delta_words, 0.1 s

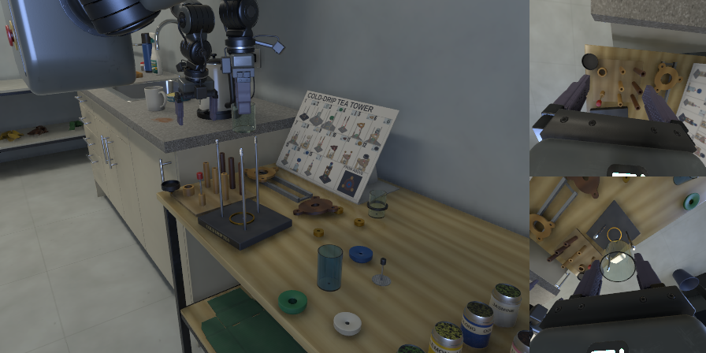R -57 214 972, 0 100 0, 15 0 -99, 57. L -214 304 1225, -10 98 18, 88 1 47, 94. Base. Camera 1312, -1 38 93, 100 2 0

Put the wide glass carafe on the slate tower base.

R left 14 down 22 away 13 ccw 3 close 4 L right 0 B500500500
